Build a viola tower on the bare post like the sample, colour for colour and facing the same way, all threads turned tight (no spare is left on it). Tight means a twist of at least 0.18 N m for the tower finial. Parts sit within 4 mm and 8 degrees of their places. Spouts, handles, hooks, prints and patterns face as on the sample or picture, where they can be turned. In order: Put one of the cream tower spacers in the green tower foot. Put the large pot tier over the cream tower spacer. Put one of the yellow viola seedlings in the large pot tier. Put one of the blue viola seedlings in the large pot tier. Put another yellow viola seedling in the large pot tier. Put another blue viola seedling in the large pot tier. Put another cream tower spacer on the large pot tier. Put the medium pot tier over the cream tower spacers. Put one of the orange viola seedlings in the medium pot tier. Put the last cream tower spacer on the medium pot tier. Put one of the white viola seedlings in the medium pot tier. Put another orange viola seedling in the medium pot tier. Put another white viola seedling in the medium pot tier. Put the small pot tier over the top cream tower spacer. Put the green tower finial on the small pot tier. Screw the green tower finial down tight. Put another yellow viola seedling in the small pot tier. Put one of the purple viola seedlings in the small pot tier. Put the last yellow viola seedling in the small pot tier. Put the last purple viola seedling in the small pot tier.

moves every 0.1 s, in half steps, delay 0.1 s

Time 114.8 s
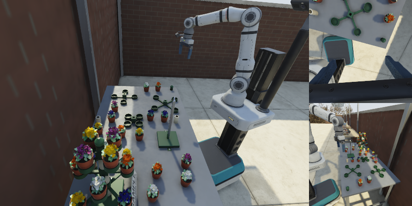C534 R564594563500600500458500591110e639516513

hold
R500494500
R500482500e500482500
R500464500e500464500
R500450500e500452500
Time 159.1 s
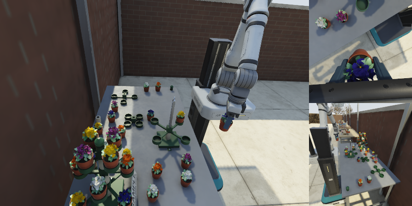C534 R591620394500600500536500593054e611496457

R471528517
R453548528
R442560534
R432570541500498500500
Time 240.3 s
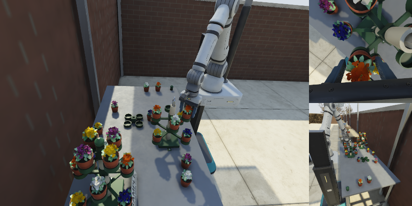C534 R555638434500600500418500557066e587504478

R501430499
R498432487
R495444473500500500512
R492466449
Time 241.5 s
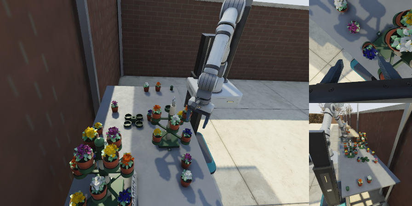C534 R560633403499600500416499555078e590509466

R473564413499486499500
R473562413499484501500
R473564413499482501500
R475566415499482501500
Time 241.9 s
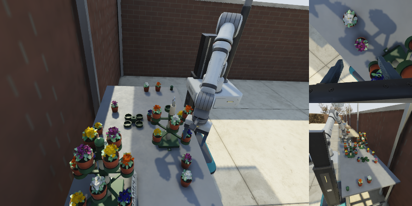C534 R555645386500600500411500546078e584522450

R476566416500484500500
R481564423500488500500
R484558431497490500500
R490548445497494500500
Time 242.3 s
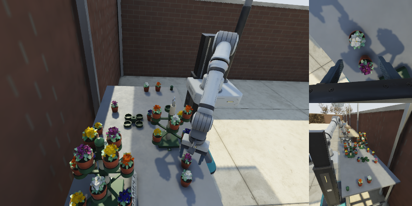C534 R551659369500600501407500537078e580539436

R494534459497496500500
R498518479
R498506493500498500500
hold
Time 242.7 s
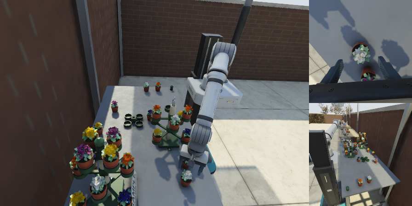C534 R550665362500600500406500534078e579550430

hold
hold
R500514500
R500532500
R500550500
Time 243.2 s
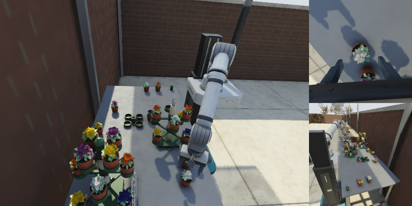C534 R550665362500600500406500534078e579550430

R499558499
R499560501
R499558501
R500546500
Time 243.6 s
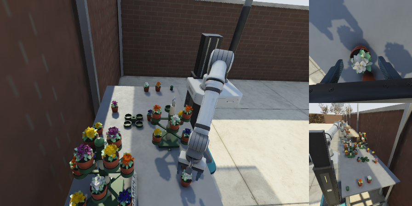C534 R550677362500600500406500534078e577557427

R500534500499500501473
R500520500
R501512501
hold
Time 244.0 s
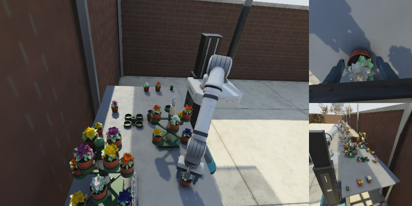C534 R550684362500600500406500534062e577563425

R500500500
hold
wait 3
R500480500
R500458500
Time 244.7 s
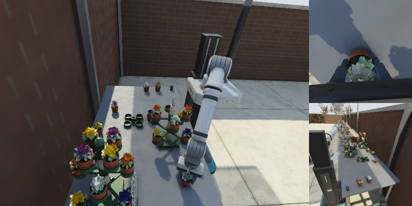C534 R550685362499600500406500534053e577563425

R500432506
R502418515
R503406530500496500500
R506400544501492499500
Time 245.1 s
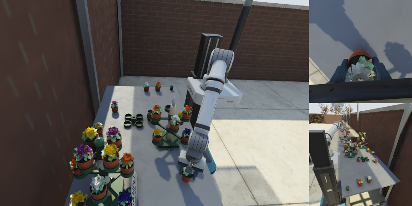C534 R550673363499600499406500534053e578554428

R508400553501490499500
R510402560500490500500
R509406565500488500500
R507408569500486500500
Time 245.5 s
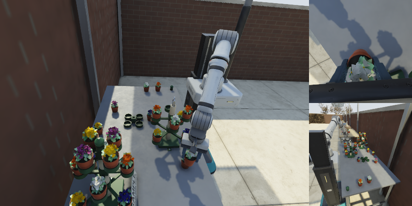C534 R551654373500600499404500528053e580536439

R507412572501486499500
R509414573503486500500
R511416577503486500500
R511418580500486500500
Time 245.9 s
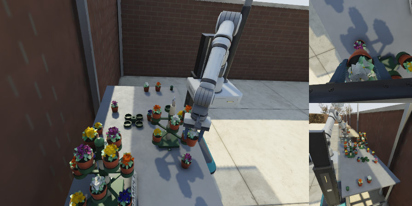C534 R553636387500600499402500519053e584519453

R508422583500488500500
R508426586500490500500
R508434592503494500500
R506440597501496499500
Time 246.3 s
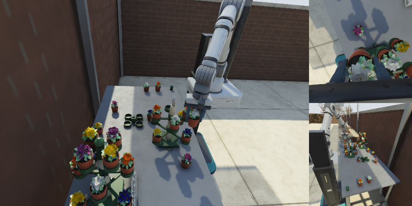C534 R554620404500600499401500511053e590507470

R502450602
R495460604
R482476606501500501500
R468490603
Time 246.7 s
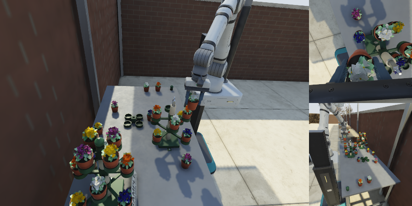C534 R555610424500600499400500509053e596499488

R449508597
R434526584
R427548568
R429564557
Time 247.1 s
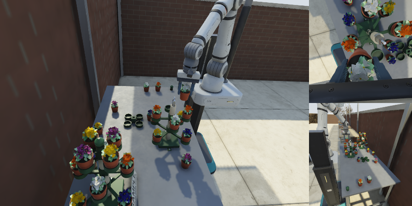C534 R546611443500600499400500509053e597497497

R443574545
R455576535
R470568524
R481552518
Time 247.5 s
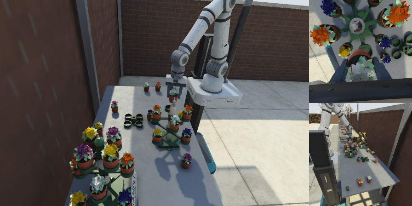C534 R534624453500600499400500509053e586500493

R491528510
hold
hold
hold
